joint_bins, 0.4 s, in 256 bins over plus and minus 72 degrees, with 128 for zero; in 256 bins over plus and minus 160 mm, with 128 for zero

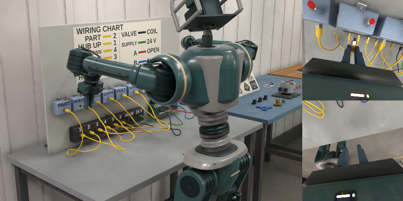R joints 94 75 -83 125 -70 108 -127, 299 -306 277, -26 0 -97, 1 -100 0, 28. L joints 104 32 -111 88 -90 68 -124, 566 155 215, 26 0 -97, 0 -100 0, 12. Torso joints 493. Base. Camera -870 1281 723, 66 -71 -26, -73 -68 -1

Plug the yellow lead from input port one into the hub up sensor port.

128 128 128 128 128 128 128 64 128 128 128 128 128 128 128 0 128 128 128 128
